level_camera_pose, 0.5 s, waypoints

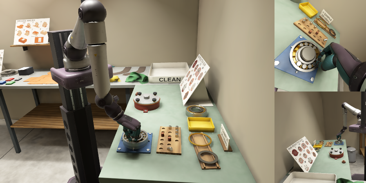R -50 554 805, 0 100 -1, 99 0 -12, 4, tips 15 33 124, 16 59 126, 7 45 63, -10 43 56, -22 42 51. Base. Camera 1461, -2 37 93, 100 6 0
R488638451500600499599500488004t500500500i500500500m500500500r500500500l500500500 B500500500

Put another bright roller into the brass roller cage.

R487639451500600500599500486009t500495500i500504500m500499500r500499500 B499500500
